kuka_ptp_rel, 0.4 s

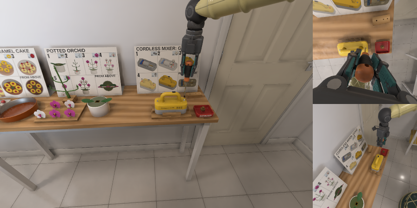R joints 142 18 45 91 -40 -74 55, 750 -42 252, 2 1 -100, -17 -98 -1, 30. Torso joints 504. Camera 136 12 515, 78 12 -61, 16 -99 0

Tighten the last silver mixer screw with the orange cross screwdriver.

PTP_REL {A1 -2.04, A2 2.02, A3 3.50, A4 0.13, A5 -2.92, A6 -1.85, A7 -14.56}
GRIP(21.3)
